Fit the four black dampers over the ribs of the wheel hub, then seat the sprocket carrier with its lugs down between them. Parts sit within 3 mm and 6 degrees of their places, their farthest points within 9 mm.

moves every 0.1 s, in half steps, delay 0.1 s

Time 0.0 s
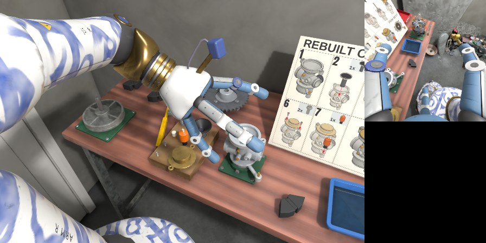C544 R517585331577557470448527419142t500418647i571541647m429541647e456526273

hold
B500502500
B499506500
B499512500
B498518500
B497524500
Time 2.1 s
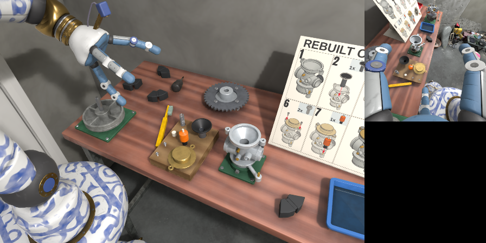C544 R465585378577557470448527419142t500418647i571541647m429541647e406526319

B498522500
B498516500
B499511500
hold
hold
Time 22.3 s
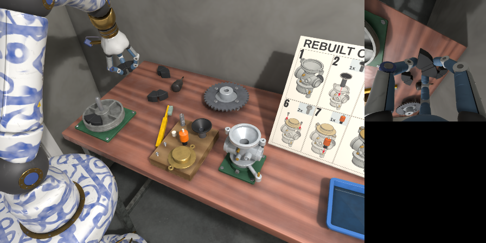C544 R435627461507595531554470579036t500474646i523513646m478513646e425533368

R435456413527468486500
R427488400514468489500
R427514397498468491500
R429528403483466495500
R440544422466466499500
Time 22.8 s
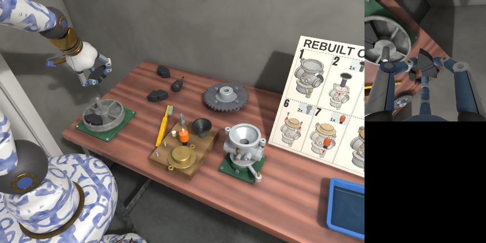C544 R417624435506591542524458588036t500474646i523513646m478513646e398525341

R455554444454466501500
R473548470454472501500
R488536489459480500500
R497526500467486501500
R500520503476492502500
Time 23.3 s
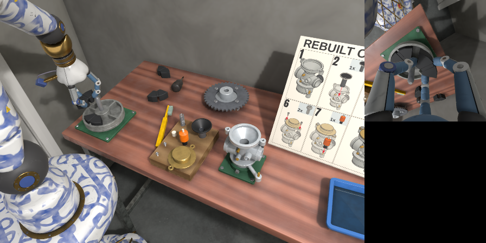C544 R410636426501600507502493600036t500474646i523513646m478513646e413527355

R501516502486496501500
R503514503
R503510503
hold
hold
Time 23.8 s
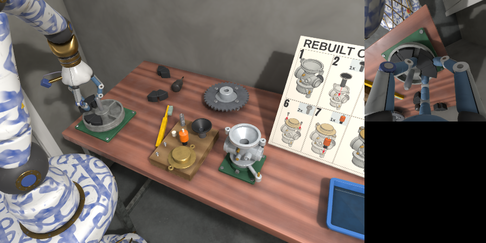C544 R410639427500600500500500600036t500474646i523513646m478513646e418529361

R500500500
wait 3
R506504498500502500500
R510508497
R510510500
R507510502
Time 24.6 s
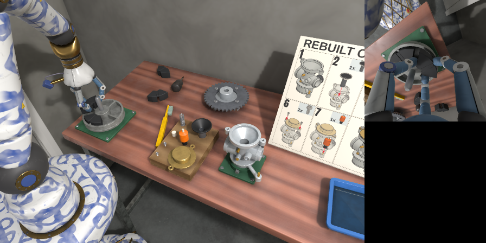C544 R412641427500600500501500600036t500474646i523513646m478513646e419529362

R503508503
R503504503
R504502505
R503502507
R503502507
